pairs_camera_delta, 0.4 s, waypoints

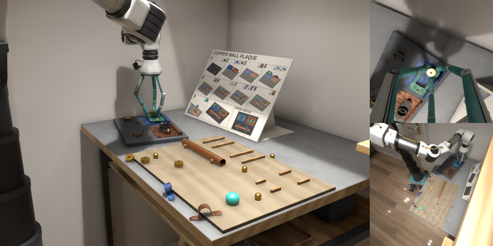R -129 -49 1394, 1 96 29, 92 -12 36, 30, tips 0 -22 199, 19 11 199, -19 11 200. Base. Camera 406, -1 -96 -29

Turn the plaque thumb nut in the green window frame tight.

position x=+0 y=+1 z=+0 rotation rx=-0.1 ry=-2.1 rz=-0.5 grip=-6 thumb thumb_x=+0 thumb_y=+5 thumb_z=+0 index index_x=-5 index_y=-2 index_z=+0 middle middle_x=+4 middle_y=-3 middle_z=+0 | base forward=+0 left=+0 turn_left=+0.0
